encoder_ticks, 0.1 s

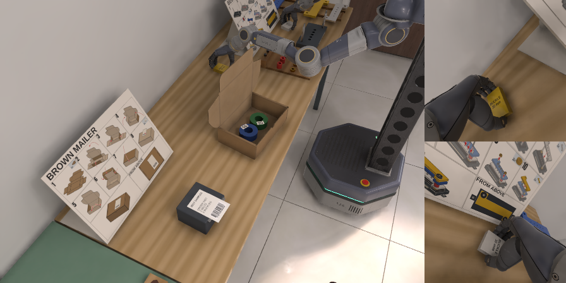R joints 49 65 -94 91 31 -70 68, 565 -232 15, 0 0 -100, 95 -30 0, 45, tips 15 15 124, 21 75 125, 4 76 125, -12 76 122, -27 72 109. L joints 27 67 -70 45 44 -51 12, 720 261 19, 3 14 -99, -100 10 -2, 65, tips 15 -9 124, 21 -89 125, 4 -89 125, -13 -87 121, -27 -86 109. Torso joints 514. Base. Camera 112 1552 1063, 31 -60 -74, -89 -45 -2
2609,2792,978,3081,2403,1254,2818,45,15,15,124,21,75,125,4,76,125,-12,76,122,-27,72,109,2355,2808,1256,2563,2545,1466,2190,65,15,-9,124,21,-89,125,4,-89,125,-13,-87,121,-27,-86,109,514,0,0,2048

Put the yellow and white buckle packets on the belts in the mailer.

2610,2805,993,3096,2417,1234,2813,31,16,26,123,21,70,125,4,73,125,-12,75,122,-27,72,109,2363,2824,1266,2585,2552,1433,2190,50,16,-22,123,21,-85,125,4,-85,124,-13,-85,122,-28,-86,109,514,0,0,2048
